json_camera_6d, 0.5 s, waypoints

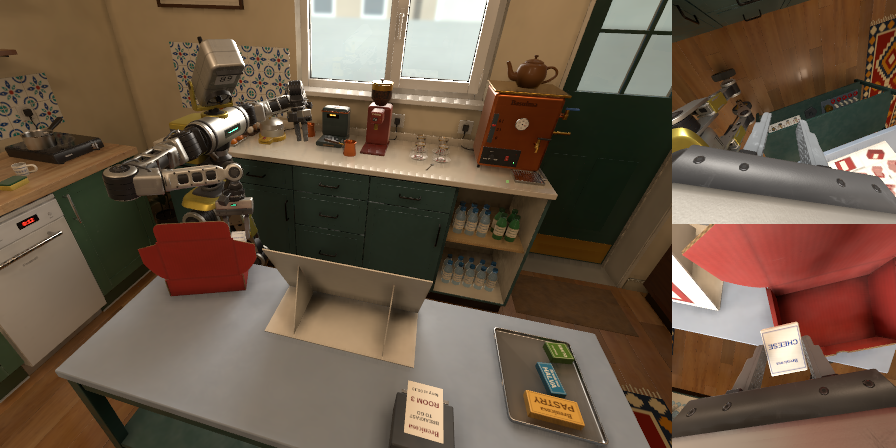R -322 37 1076, 2 97 26, -99 6 -14, 50. L -150 -382 1463, 10 92 38, 71 20 -68, 36. Base. Camera 800, 3 -84 -54
{"right": {"position": [-0.322, 0.037, 1.076], "rotation": [0.155, 0.255, -0.954, -0.988, 0.059, -0.144], "gripper": 0.050}, "left": {"position": [-0.150, -0.382, 1.463], "rotation": [0.701, -0.340, 0.627, 0.706, 0.202, -0.679], "gripper": 0.036}, "base": [0.000, 0.000, 0.000]}

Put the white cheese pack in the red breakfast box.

{"right": {"position": [-0.353, 0.145, 1.070], "rotation": [0.149, 0.180, -0.972, -0.989, 0.053, -0.142], "gripper": 0.047}, "left": {"position": [-0.150, -0.382, 1.463], "rotation": [0.700, -0.341, 0.627, 0.706, 0.202, -0.679], "gripper": 0.036}, "base": [0.000, 0.000, 0.000]}
